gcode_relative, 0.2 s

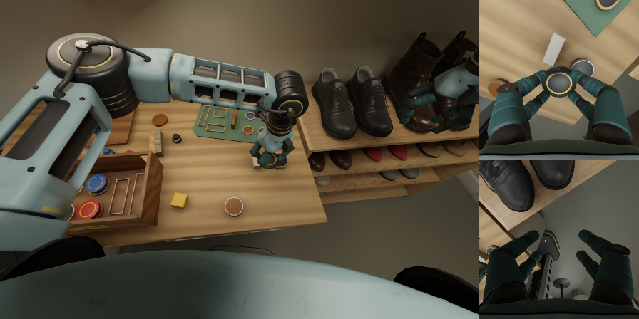R 474 -420 996, 0 0 -100, -33 -95 0, 57, tips 19 -37 130, 19 36 131, -19 36 131, -19 -36 131. L 403 -61 883, 0 1 -100, 58 -81 -1, 30, tips 20 23 130, 19 -24 131, -19 -23 131, -19 24 131. Base. Camera 120 3 1347, 50 4 -87, 8 -100 0

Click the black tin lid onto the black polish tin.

T2 G91 G1 X8.7 Y-25.1 Z-4.0 A0.0 B-0.1 C3.0 S15.4
